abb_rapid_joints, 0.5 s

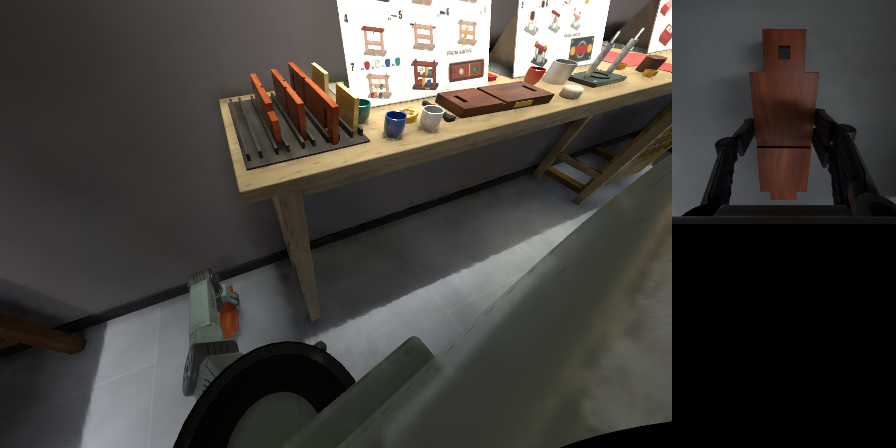R joints -40 42 64 45 141 71 11, 771 146 76, 0 1 -100, -24 -97 -1, 69. Torso joints 306. Base. Camera 221 -43 1032, 54 -36 -76, -55 -83 0
MoveAbsJ [-39.8,41.5,64.1,45.0,141.4,70.9,11.2], vmax, fine, tool0;
g_MoveTo 69.5;
Set_torso [306.0];
Set_base [0.0,0.0,0.0];

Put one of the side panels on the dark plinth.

MoveAbsJ [-39.3,41.6,63.9,43.8,141.1,70.3,11.5], vmax, fine, tool0;
g_MoveTo 59.9;
Set_torso [357.7];
Set_base [0.0,-0.2,0.0];
